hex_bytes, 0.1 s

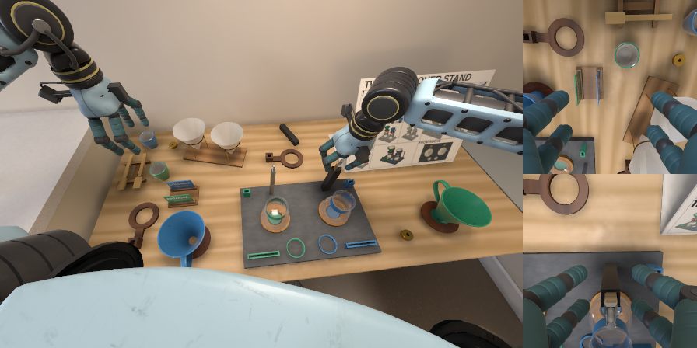R 209 405 298, -2 99 12, 100 0 10, 40, tips 19 -28 131, 19 28 131, -19 29 131, -19 -28 131. L -307 315 310, 1 100 0, -11 0 99, 74, tips 18 45 131, 19 -45 131, -19 -45 131, -19 45 131. Base. Head 12 57. Camera 1335, 0 84 54, 100 0 0

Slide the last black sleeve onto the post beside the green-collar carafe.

7BB87A7108027E3800A4B80080080080080080080080080080080080080080080080080080056A800800800800800800800800800800800800800800800800800
